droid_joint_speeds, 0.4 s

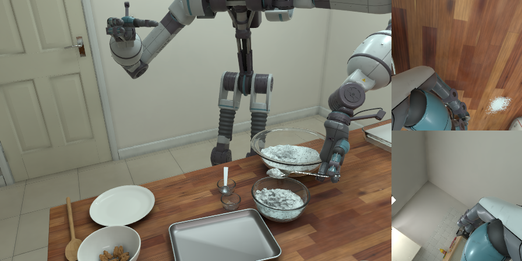R joints 28 45 -5 129 59 -26 87, 631 -165 513, 27 96 7, 96 -27 10, 119, tips 21 -14 152, 30 130 154, 6 130 155. L joints 102 71 -121 100 34 -17 -107, 754 472 141, 99 -10 -12, 14 16 98, 0, tips 26 -48 153, 38 -62 154, 6 -65 153. Torso joints 529. Camera 1559 468 642, -81 -39 -43, -41 91 -6

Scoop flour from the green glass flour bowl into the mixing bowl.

[0.00, 0.00, 0.00, 0.00, 0.00, 0.00, 0.00, 0.00, 0.000, 0.000, 0.000, 0.000, 0.000, 0.000, 0.000, 0.000, 0.000, 0.00, 0.01, 0.00, 0.01, 0.03, 0.01, 0.02, 1.00, 0.000, 0.000, 0.000, -0.002, 0.002, -0.004, 0.000, 0.000, 0.000, 0.000]
